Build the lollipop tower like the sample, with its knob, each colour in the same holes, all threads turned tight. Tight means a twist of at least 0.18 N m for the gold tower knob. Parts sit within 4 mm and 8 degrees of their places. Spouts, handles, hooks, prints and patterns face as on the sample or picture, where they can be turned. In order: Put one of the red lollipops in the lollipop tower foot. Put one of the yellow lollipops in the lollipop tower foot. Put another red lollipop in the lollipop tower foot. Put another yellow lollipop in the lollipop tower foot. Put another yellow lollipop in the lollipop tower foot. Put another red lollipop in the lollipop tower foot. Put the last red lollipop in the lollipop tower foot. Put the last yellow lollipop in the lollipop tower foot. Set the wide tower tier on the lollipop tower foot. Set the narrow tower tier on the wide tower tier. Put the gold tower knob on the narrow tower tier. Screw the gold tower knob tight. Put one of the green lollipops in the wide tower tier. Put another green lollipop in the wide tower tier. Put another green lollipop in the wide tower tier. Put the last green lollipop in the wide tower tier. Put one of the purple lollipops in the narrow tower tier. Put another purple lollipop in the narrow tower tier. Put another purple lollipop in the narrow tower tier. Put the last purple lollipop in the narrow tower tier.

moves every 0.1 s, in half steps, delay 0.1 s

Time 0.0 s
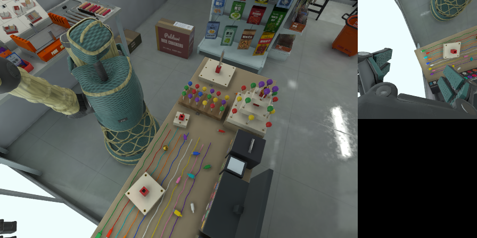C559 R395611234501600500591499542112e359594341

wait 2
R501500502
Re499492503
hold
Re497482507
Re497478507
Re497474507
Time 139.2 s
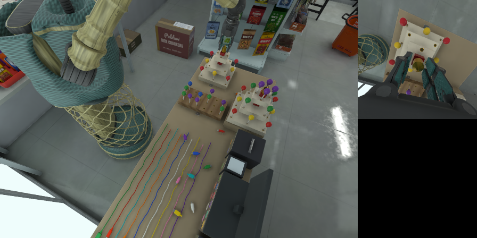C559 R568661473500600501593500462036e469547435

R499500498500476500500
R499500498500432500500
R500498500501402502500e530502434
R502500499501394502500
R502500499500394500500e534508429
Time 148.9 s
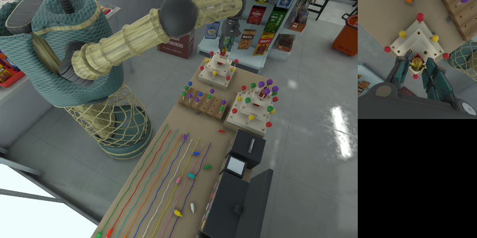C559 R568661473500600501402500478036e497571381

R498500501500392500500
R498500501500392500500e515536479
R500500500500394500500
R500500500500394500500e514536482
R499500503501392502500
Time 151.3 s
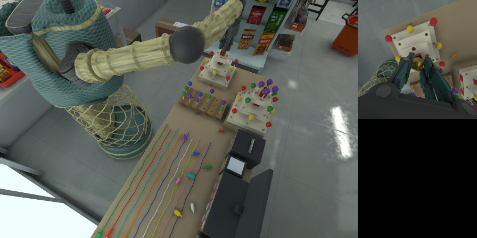C559 R568662473500600501544501410024e504589371

R500498500500606500500e488470510
R500498500499608498500
R499498498499608498500e488466515
R499498498499608498500
R499498498498608501500e484464520
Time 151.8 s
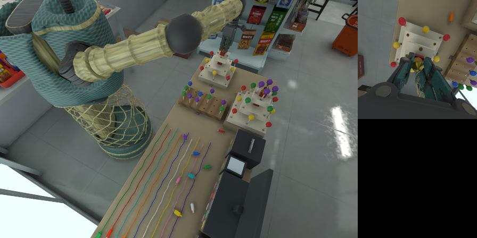C559 R568662473500600501449501414024e501581374

R499498498498608501500
R499496498497606499500e483464525
R499496498497606499500
R499496498498608501500
R499496498498604501500e480462532
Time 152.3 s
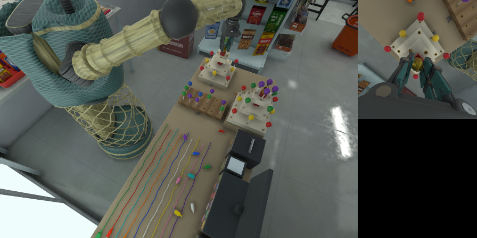C559 R568662473500600501400500498024e497572381

R499496498498578501500
R497496499498550501500
R497496499497538499500
R497496499498536501500
R497496499500534500500e494490509
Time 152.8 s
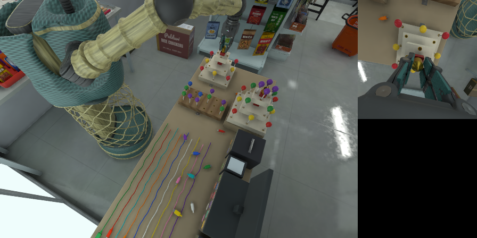C559 R568662473500600501416499555024e493564387

R496496498500540500500
R497496499498566501500
R497496499498592501500e478470537
R497496499498604501500
R497496499498606501500
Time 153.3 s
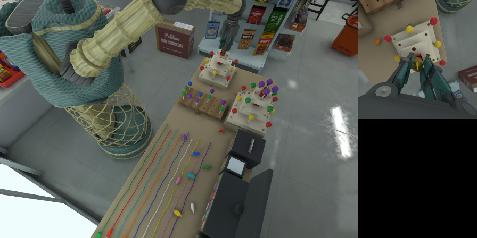C559 R568662473500600501464499593024e490559393

R497494499498606501500e470466554
R496494500498608501500
R496494500498608501500e468472558
R496494500498602501500
R496494500498576501500
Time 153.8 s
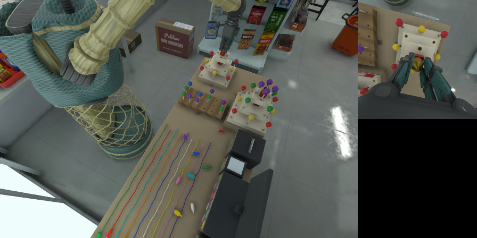C559 R568662472500600502560499580024e482551407

R496494500498550501500
R496494500498538501500
R496494500498536501500
R496494500498536501500e490496518
R496494500498540501500
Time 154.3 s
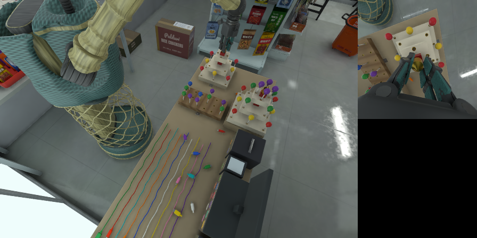C559 R568662472500600501589499545024e477548417

R496494500500564500500
R496494500500584500512
R497494502498560501500
hold
hold
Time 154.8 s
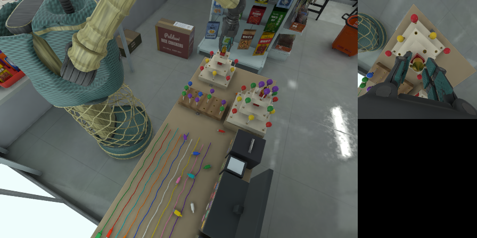C559 R568661473500600501600500494036e473547426

R501502497500492500500
R500500500500454500500e515502464
R498498501500414500500
R501500497501396502500
R502502499501394502500e533518432
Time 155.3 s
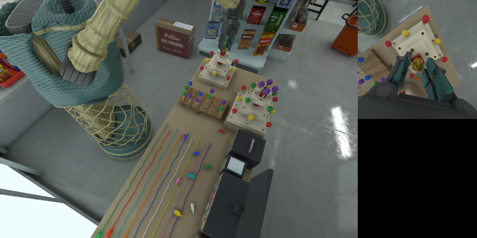C559 R568661472500600500593500537036e475547420

R501500502502394499500
R498500501502392499500
R498500501500392500500e532526438
R500500500500392500500
R502502499500394500500
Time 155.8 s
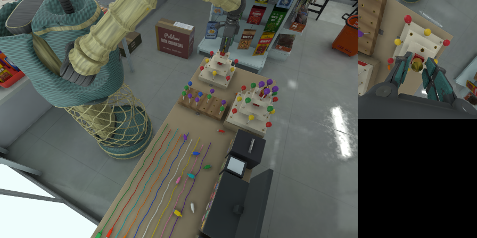C559 R568661473500600501518499598036e484553403

R500500500500394500500e529534449
R498498501500392500500
R500500500501394502500
R500502500501394502500e527540457
R500502500500392500500
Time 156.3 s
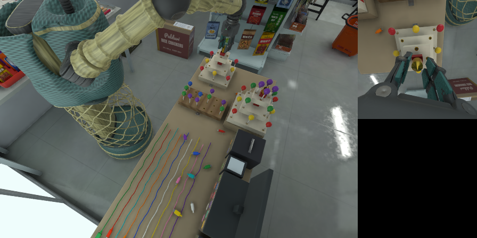C559 R568661472500600501426499567036e491562390

R500500500500392500500e523540462
R498500501500394500500
R498502501500394500500
R498500501500392500500e520540471
R500498500500392500500
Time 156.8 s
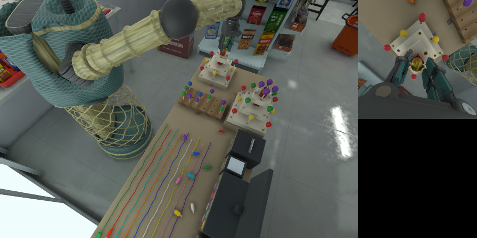C559 R568661472500600500404500472036e497572381

R500502500501392502500
R501500502501392502500e515536479
R498500501500392500500
R500500500502394499500e514536482
R498500501500394500500
